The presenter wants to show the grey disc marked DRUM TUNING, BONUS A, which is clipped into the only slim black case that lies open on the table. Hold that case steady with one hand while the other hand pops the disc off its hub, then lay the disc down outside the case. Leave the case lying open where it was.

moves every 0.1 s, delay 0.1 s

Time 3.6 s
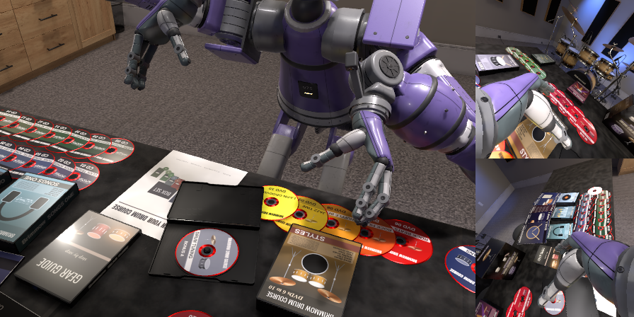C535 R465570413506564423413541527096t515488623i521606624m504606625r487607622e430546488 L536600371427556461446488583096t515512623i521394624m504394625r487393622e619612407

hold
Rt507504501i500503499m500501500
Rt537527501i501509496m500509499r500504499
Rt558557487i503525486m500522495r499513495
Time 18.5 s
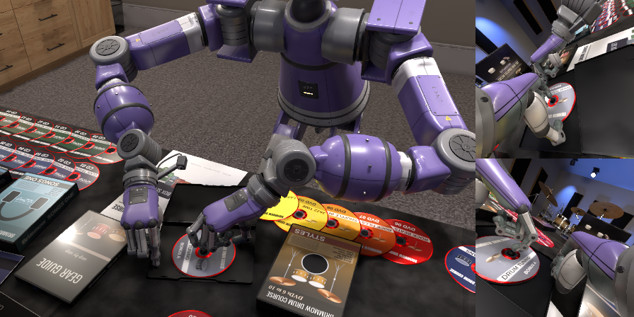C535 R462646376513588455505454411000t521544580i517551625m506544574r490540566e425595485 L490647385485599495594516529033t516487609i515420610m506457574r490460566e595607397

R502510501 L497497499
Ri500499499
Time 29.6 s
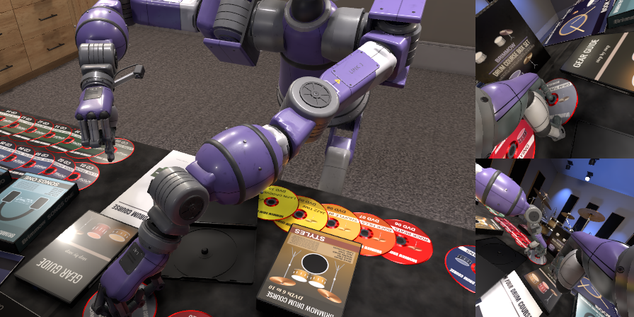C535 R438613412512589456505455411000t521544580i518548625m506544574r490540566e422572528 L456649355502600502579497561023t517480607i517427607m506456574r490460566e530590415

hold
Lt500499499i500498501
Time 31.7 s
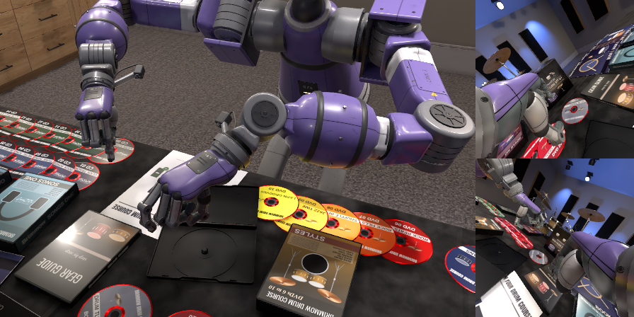C535 R438613412513589456505455411000t521544580i518548625m506544574r490540566e422572528 L474615366470593477574538556037t515489612i515418613m506456574r490460566e580591392

L500501500500500500500
hold
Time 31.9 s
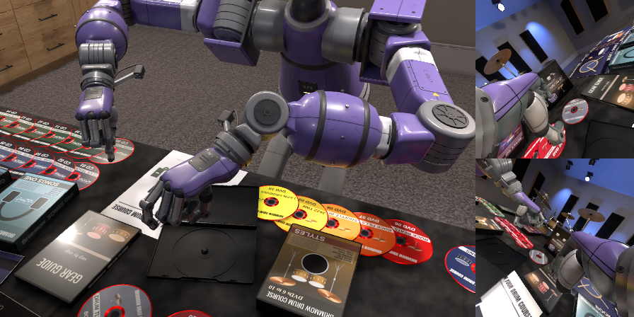C535 R438613412512589456505455411000t521544580i518548625m506544574r490540566e422572528 L474615366470593477574538556037t515489612i515418613m506456574r490460566e581591392

hold
hold
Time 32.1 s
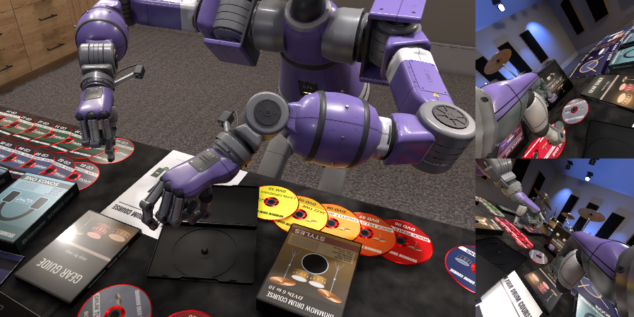C535 R438613412512589456505455411000t521544580i518548625m506544574r490540566e422572528 L474615366470593477574538556037t515489612i515418613m506456574r490460566e581591392

hold
hold
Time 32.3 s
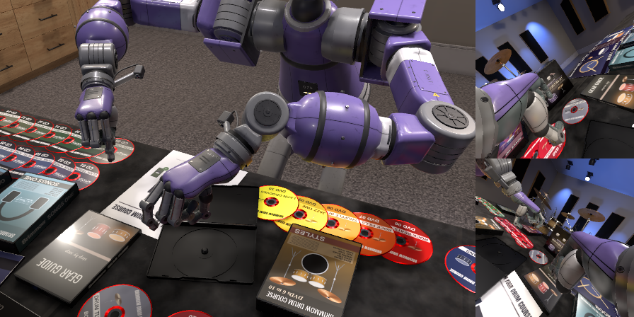C535 R438613412512589456505455411000t521544580i518548625m506544574r490540566e422572528 L474615366470593477574538556037t515489612i515418613m506456574r490460566e581591392

hold
hold
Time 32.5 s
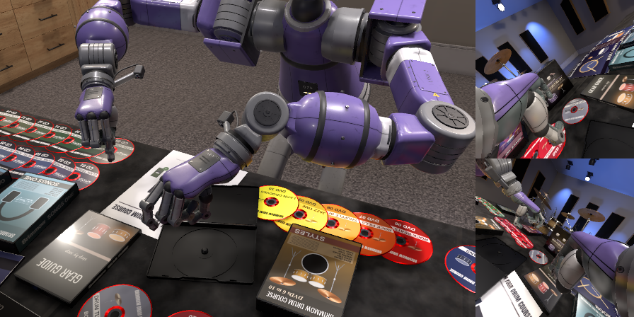C535 R438613412512589456505455411000t521544580i518548625m506544574r490540566e422572528 L474615366470593477574538556037t515489612i515418613m506456574r490460566e581591392

hold
hold
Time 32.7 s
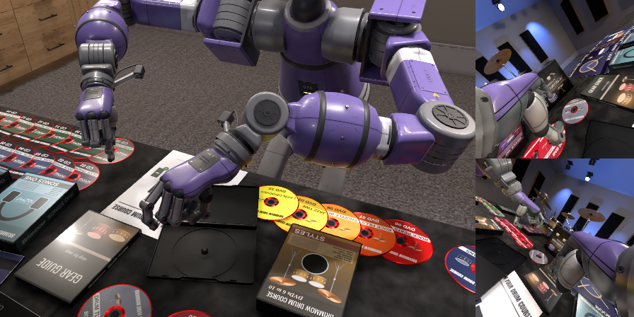C535 R438613412512589456505455411000t521544580i518548625m506544574r490540566e422572528 L474615366470593477574538556037t515489612i515418613m506456574r490460566e581591392

done
